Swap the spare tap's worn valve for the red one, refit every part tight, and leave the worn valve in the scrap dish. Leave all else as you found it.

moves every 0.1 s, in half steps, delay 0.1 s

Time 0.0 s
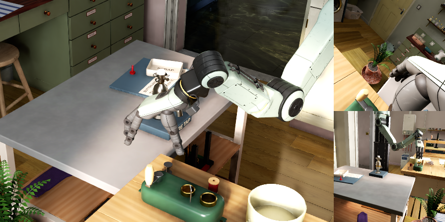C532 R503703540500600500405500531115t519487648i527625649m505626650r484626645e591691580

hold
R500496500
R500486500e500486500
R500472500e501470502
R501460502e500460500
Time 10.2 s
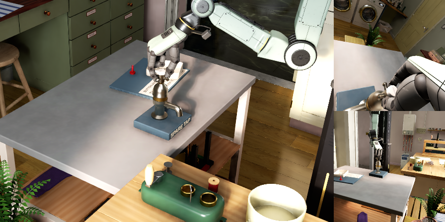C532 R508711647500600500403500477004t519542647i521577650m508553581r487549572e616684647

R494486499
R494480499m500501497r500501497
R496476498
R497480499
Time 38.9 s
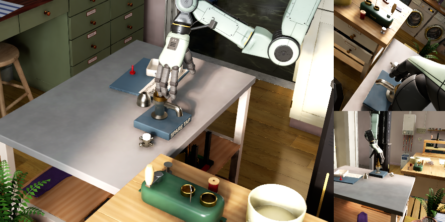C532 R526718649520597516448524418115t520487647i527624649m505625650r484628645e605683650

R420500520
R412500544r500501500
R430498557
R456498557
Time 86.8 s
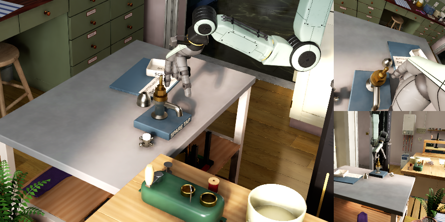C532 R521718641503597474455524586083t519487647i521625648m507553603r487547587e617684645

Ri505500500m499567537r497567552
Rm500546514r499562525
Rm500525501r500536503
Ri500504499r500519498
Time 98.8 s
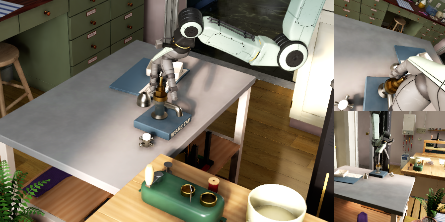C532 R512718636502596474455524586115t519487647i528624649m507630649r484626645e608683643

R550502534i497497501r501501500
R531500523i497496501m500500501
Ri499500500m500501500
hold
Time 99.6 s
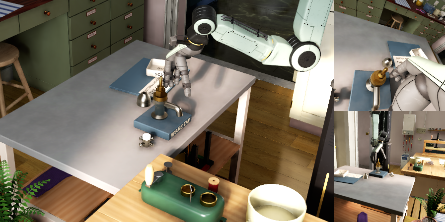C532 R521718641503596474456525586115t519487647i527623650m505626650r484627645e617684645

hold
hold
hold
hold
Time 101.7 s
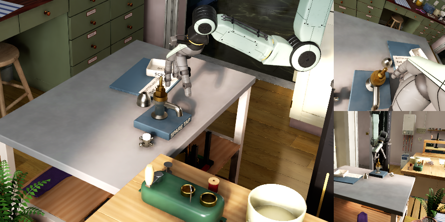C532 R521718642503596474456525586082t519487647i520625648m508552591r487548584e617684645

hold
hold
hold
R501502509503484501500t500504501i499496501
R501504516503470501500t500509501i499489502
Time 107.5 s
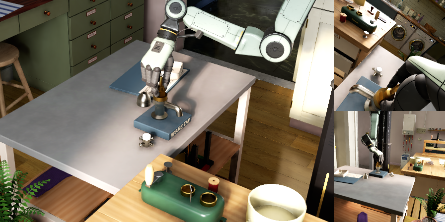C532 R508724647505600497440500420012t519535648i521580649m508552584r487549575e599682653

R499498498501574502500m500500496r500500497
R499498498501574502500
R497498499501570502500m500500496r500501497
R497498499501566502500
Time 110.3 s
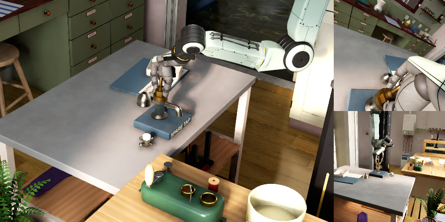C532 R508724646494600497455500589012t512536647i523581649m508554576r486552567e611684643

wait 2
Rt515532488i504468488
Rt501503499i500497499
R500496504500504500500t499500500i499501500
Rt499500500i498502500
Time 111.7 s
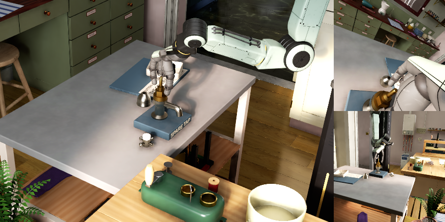C532 R508718647495600496448501585039t519517648i520598650m508554584r486550574e611684643

R499434506500466500500t501491500i500512500r500499504
R494436513498464501500t501490500i500511500r500499502
R483454532498464501500t500493500i500506500
R474474552498464501500i500501500r500500501
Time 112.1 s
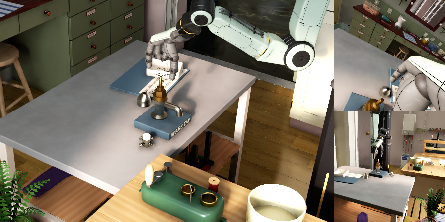C532 R507705649496600494427501568059t520505649i520613650m508553589r487548579e612684644

R472490563498464501500i500498500
R470500564498464501500i500497500
R472512561498466501500i500497500
R475524557499466503500m500500501
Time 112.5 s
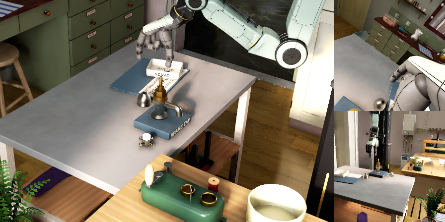C532 R501703662497600492411501545060t519503648i520611650m508553589r487549580e609684647

R477540550499464503500i500498500
R481552541498464501500
R486562530500466500500
R491566523501466502500
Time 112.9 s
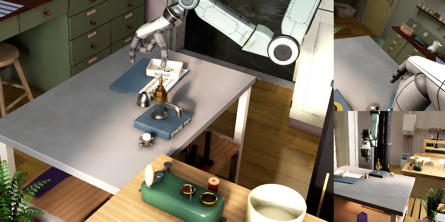C532 R496712673499600490402501519059t519503648i520609650m508553590r487549580e605683651

R494568516499464503500
R495568510498464501500
R495566510498468501500
R496560509498470501500
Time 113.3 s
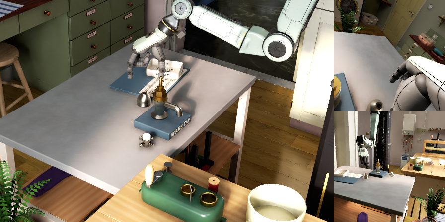C532 R495728676502599489400501492059t519503648i520609650m508553590r487549580e602682655

R496548509500474500500
R497536507500480500500
R499520503
R500506500501498502500
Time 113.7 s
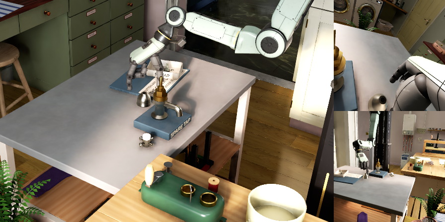C532 R494737678503599489403501474059t519503648i520609650m508553590r487549580e597681658

hold
hold
R500520500t500503500i500498500
R500540500t500506500i500495500
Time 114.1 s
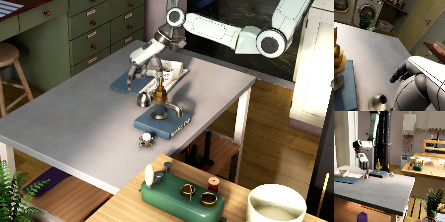C532 R494738678503599490403500474058t519503648i520609650m508553590r487549580e597681658

R501546497t500509500i500492500
R499542498500502500500t500510500i500490500
R500532500t500511500i500490500
R500522500t500511500i500490500
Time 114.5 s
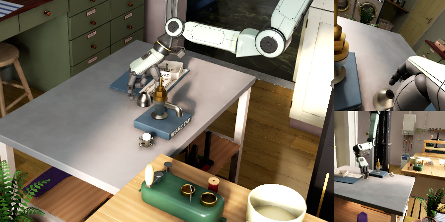C532 R494748678503599489403500475043t519514648i520599650m508553590r487549580e597680658

R500512500t500510500i500489500
Rt500509500i500490500
R500500500500498500500t500502500i500495500
Ri500497499m500500499r500500499
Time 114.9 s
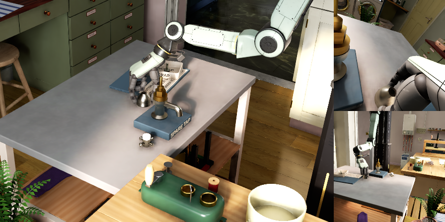C532 R494750678503599490403500475028t519523649i520588650m508553590r487549580e596680659

Rt501505499i501492498m500500497r500500497
R500500500500498500500t501511498i501488498m500499496r500500496
Rt501512498m500500496r500500496
Rt501513498i502487498m500500496r500500497
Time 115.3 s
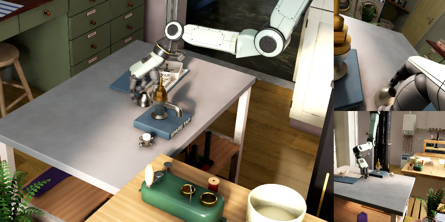C532 R494750678503599490404500473027t520523648i520587650m508552586r487549576e596680659

Ri502487498m500500496r500500497
R500498500500498500500m500500496r500500497
Rm500500496r500501497
Rm500500496r500501497
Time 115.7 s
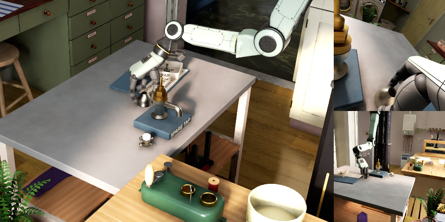C532 R494750678503599490404500472027t520523649i520586650m508553581r487549572e596680659

R501486502
R500468500m500501497r500501497
R501448497500502500500
R503432493500504500500
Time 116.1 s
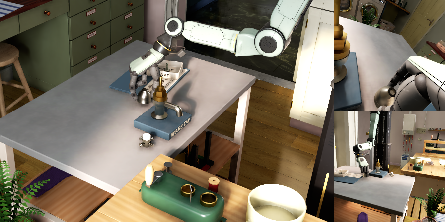C532 R494745678503599490404500473027t520523649i520586650m508553577r486550569e596680659

R505416490500504500500m500501499r500501499
R506406487500506500500
R506400487499506498500
R508400483499506498500
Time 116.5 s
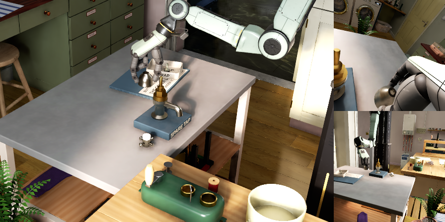C532 R495726675502599490403500477028t520523649i520586650m508554576r486551568e599681657

R510402475499506498500
R517408463499506498500
R525426443499506498500
R534450426499506498500
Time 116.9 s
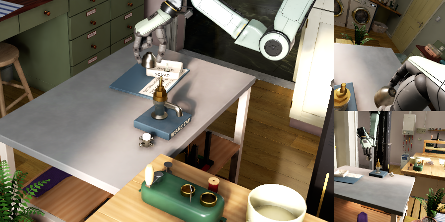C532 R498705669502599490402500482028t520523649i520586650m508554576r486551567e599681655

R538478419499506498500
R536500420497506499500
R530520436498504501500
R521534455500502500500
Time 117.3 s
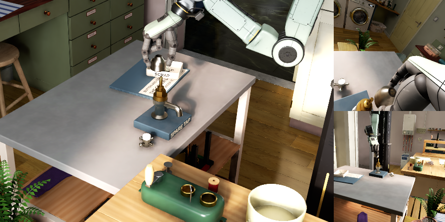C532 R506702651501599489401500487028t520523649i520586650m508554576r486551567e608683649

R510542479
R501544494
R500538500
R500526500
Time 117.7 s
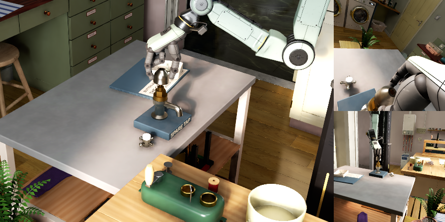C532 R508711647502599489401500487028t520523649i520586650m508554576r486551568e615684647

hold
R503502501
hold
R500500500
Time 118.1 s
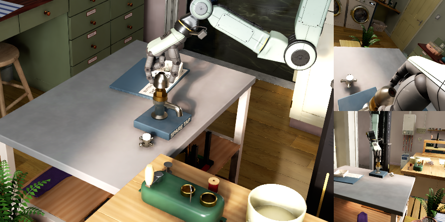C532 R508713647502599489401500487028t520523649i520586650m508554576r486551568e616684647

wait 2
R498502501
R497506499
R499510498
R500514500
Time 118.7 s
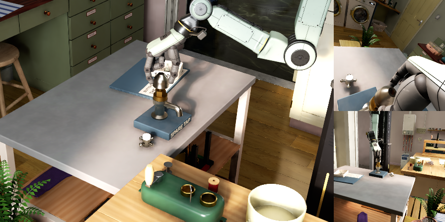C532 R507714647501599489401500487028t520523649i520586650m508554576r486551568e616684647

R501518502
R500522500
R500522500
R500520500
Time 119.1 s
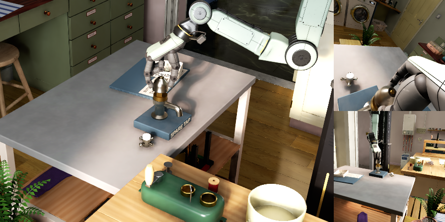C532 R507718647502599489401500487028t520523649i520586650m508554576r486551568e617684647

R500514500
R502512499
hold
hold
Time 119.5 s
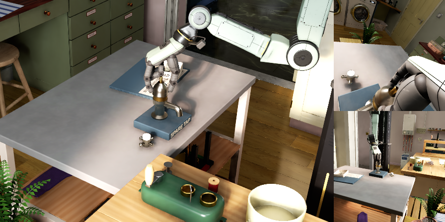C532 R507722647502599489401500487028t520523649i520586650m508554576r486551568e619685646

R500500500
hold
Rt500510498i501491498
R500500500500502500500t500503500i500497500
Rt500499500i500501500
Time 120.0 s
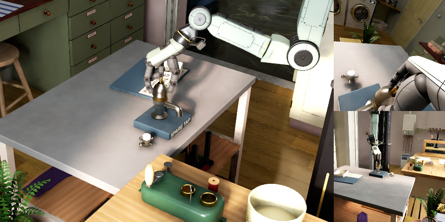C532 R507722647501599489401500487028t519523648i520587650m508554576r486551568e619685646

hold
Rt500499500
R500500500500502500500i500501500
R500496500t500497500i500503500
R501484502t500493500i500508500m500499504r500499503
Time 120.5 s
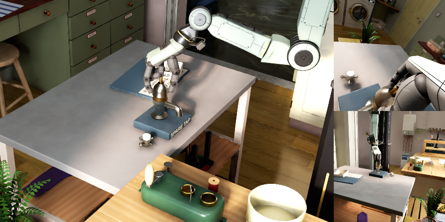C532 R507722647501599489401500489031t519521649i520589650m508554576r486551568e619685646

R501470502m500498508r500498507
R498450501t500497500m500498509r500497508
R498434497m500499508r500499507
R494428475502502499500m500500506r500500505
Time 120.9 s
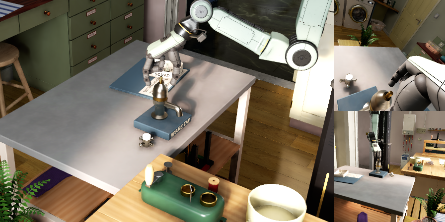C532 R507713647501599489401500489040t519515649i520596650m508552584r487548575e617684647

R488436451502504499500r500500503
R479462426504504500500
R475492409504504500500r500500501
R476524406504504500500
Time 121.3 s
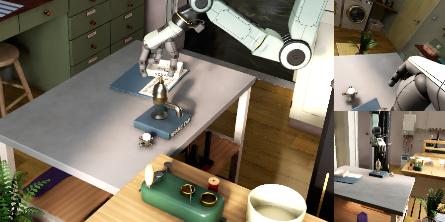C532 R504703634501600492400500492040t519515649i520596650m508552589r487548579e611684646

R478550417506504501500
R484572439504504502500
R490586459504506502500
R494588473
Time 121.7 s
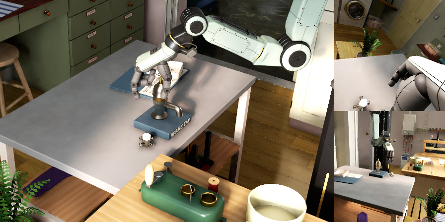C532 R499715618501600496400501496040t519515649i520596650m508552589r487549580e609684643

R495582482503504501500
R497574488503504501500
R498564489504504502500
R499550491
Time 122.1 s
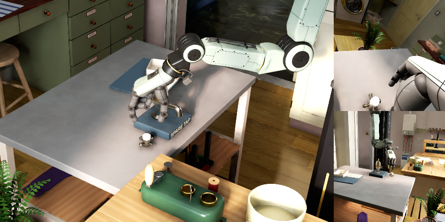C532 R498732614501600499400501499040t519515649i520596650m508552589r487549580e610684642

R500538493
R501520497
R500506500
hold
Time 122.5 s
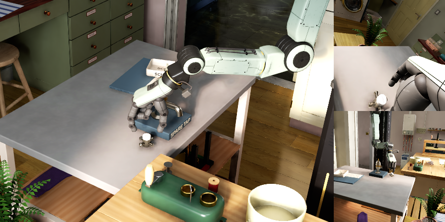C532 R498739612500600500400500500040t519515649i520596650m508552589r487549580e610684642

hold
R500518500t500502500i500498500
R500536500t500505500i500495500
R498542501
R498540501t500504500i500495500
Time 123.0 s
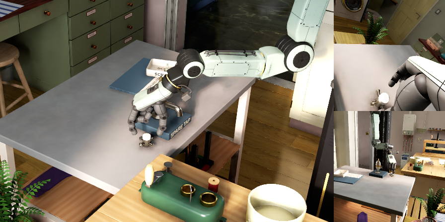C532 R498743612500600500400500500037t519517649i520594650m508552589r487549580e610684642

R501532502t500504500i500495500
R501522502t500504500i500495500
R500512500500498500500t500504500i500495500
Rt500504500i500495500
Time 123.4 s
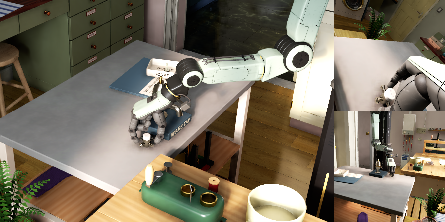C532 R498750613500600500400500500028t519523649i520588650m508552589r487549580e610684642

Rt500504500i500495500
Rt500504500i500494500
R500500500500498500500t500504500i500494500
Rt500505500i501494500
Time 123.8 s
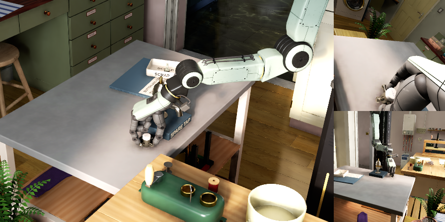C532 R498751613500600500400500499021t519527649i520582650m508552589r487549580e610684642

Rt500505500i501494500
R500498500500498500500t500505500i501494500
Rt500505500i500499500
Rt500502500
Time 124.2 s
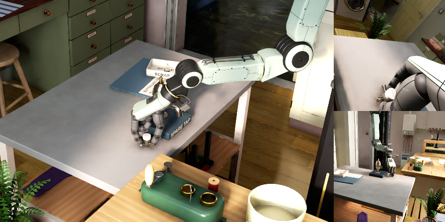C532 R498751613500600500400500497011t520533649i521574651m508552589r487549580e610684642

Rt500505499i501493498r500500499
R500500500500498500500t501510497i502486496m500500497r500500496
Rt501514496i503482495m500500496
R500498500i502484495m500500496r500500496
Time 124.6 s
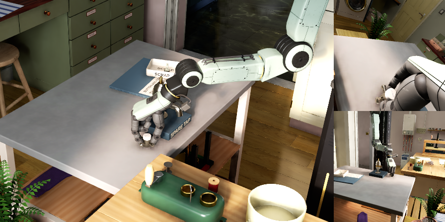C532 R498751613500600500400500496009t520535649i521573650m508552588r487549578e610684642

R500484500t501516496m500500496r500500497
R501466502500498500500m500500496r500500497
R503444505500496500500m500500496r500501497
R503424508500496500500
